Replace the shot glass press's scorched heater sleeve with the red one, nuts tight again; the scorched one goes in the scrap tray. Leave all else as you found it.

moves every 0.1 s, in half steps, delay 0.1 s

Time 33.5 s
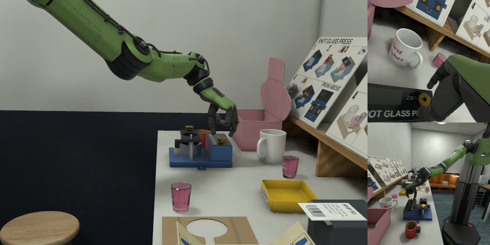C512 R537567552500600500592500461024t515520625i515574625m506544574r490540565e474511499

R462486528500478500500
R458498533498468501500
R460498536500466500500
R458500537500466500500
R456500538500466500500
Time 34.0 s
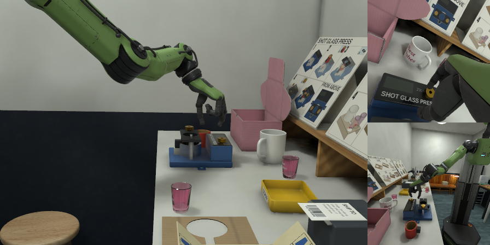C512 R527562561500600500598500482024t515520625i515574625m506544574r490540566e472515496

R457500540500466500500
R457500540500466500500
R458500537500468500500
R462502533500472500500
R472512524500478500500
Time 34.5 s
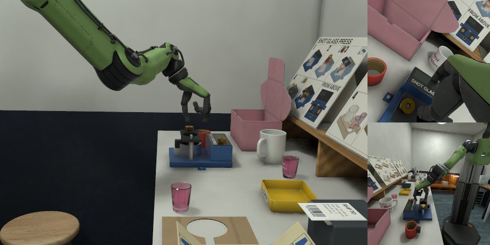C512 R516562570500600500599500512024t515520625i515574625m506544574r490540566e467518496

R481522516500482500500
R491530509500488500500
R495530504501492502500
R497520503
R500506500502498499500
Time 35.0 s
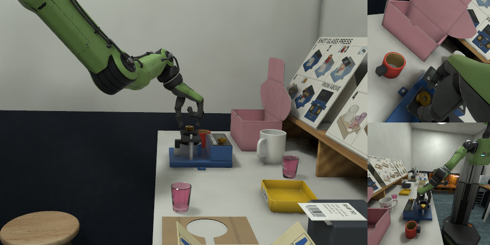C512 R512568573500600500597500525024t515520625i515574625m506544574r490540566e465520496

hold
hold
hold
hold
R504502485497500497500t500505500i500496500
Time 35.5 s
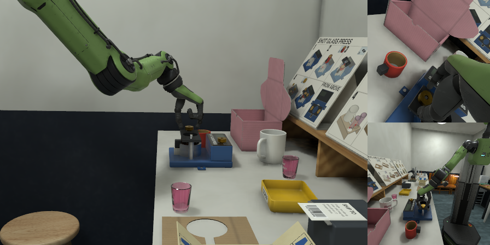C512 R512568573500600501597500526024t515520625i515574625m506544574r490540566e465520495

R504504470496498495500
R487504471i500496500
R469500486501500502500t501513497i501488497m500500499r500500499
R479500512502500504500t500501500i500498500m500500501r500499500
R494500536503500505500t501512497i501488497m500500499r500500499
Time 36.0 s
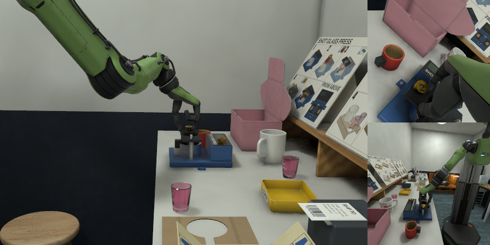C512 R509569568501600499597499526010t516530623i515568625m506543573r490540566e465522490

R488500550503498507500t499494501i500501501m500500501r500500501
R479500550504498509500
R508500540502498504500i501495500
R549498524499498498500i501493500
R547498492497500495500i500498499
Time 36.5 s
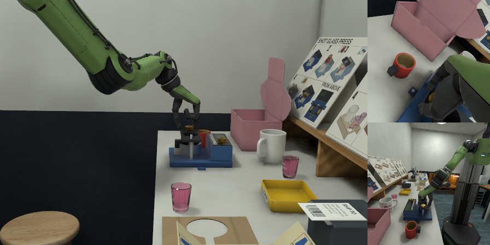C512 R511569578497600501596503527017t515525624i515570626m506543574r490540567e463521499

R519500465497500495500
R512500455498500492500i500501500
R516502453496500491500t493501500
R485504458497500497500t489506499
R453502473501500502500t491511499
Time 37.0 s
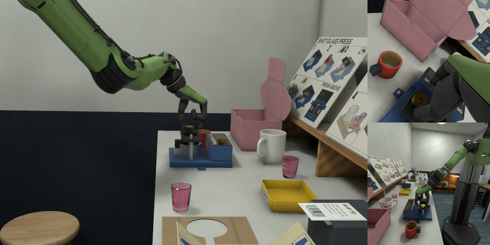C512 R516568571503600498596497526023t517518625i515570626m506543574r490540567e467519495

R457502507503500505500t498505500
R481500535502500508500t502501500
R483498548502500508500t503499500
R480500547503498507500i501495499
R515500537i502491499
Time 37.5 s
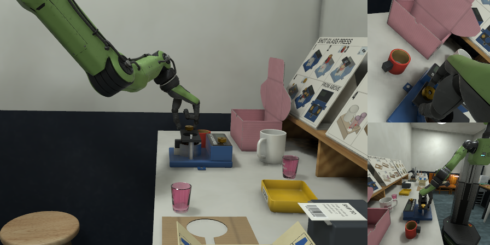C512 R508569576497600501596503526019t515525624i515574626m506543574r490540567e463521497

R552498522499500498500i501492499
R547498492499500494500i500498500
R516500464498500492500i499501500
R511500453497500493500
R516502453496500491500t493500500
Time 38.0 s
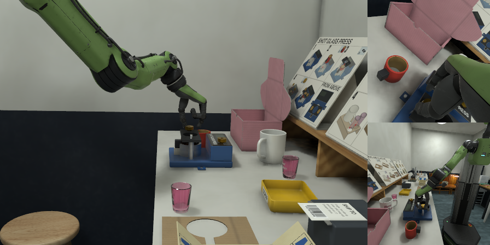C512 R515568575501600500596499527019t523522625i515569625m506543574r490540567e465519499

R485504458498500496500t489506499
R453502473501500502500t490511498
R457502507501500506500t497505499
R481500535501500506500t501501500
R484500547502500508500t503499501
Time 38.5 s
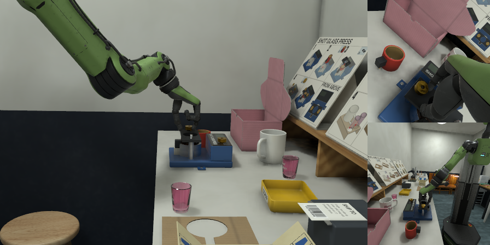C512 R510569569500600499597500526017t512526624i514572626m506543574r490540567e465522490

R482500546503500507500i501495499
R513500538502498504500t501499500i502491499
R550498523499498498500i501491499
R545498492499500494500i500498500
R516500464498500492500i500501500
